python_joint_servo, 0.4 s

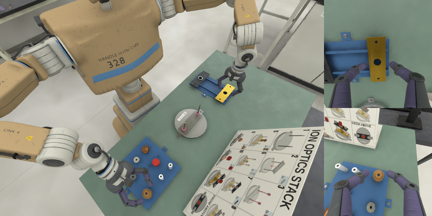R joints 114 47 -125 107 -34 -17 -146, 548 -260 93, 63 23 -75, 34 -94 0, 41, tips 0 -29 146, 0 28 147. L joints 115 37 -127 91 -66 17 -30, 437 339 42, 0 0 -100, 99 14 0, 55, tips 0 36 146, 0 -36 147. Torso joints 424. Base. Camera 621 -205 663, -44 30 -85, 63 78 -5
right.servo_j([1.982, 0.815, -2.179, 1.866, -0.590, -0.302, -2.540])
right.gripper.move(0.041)
right.move_thumb(0.000, -0.029, 0.146)
right.move_index(0.000, 0.028, 0.147)
left.servo_j([2.002, 0.644, -2.218, 1.584, -1.159, 0.298, -0.526])
left.gripper.move(0.055)
left.move_thumb(0.000, 0.036, 0.146)
left.move_index(0.000, -0.036, 0.147)
torso.move(0.424)
base.move(0.000, 0.000, 0.000)

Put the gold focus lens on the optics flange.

right.move_index(0.000, 0.028, 0.146)
left.servo_j([1.954, 0.649, -2.222, 1.581, -1.124, 0.259, -0.524])
left.gripper.move(0.035)
left.move_thumb(0.000, 0.024, 0.144)
left.move_index(0.000, -0.020, 0.143)
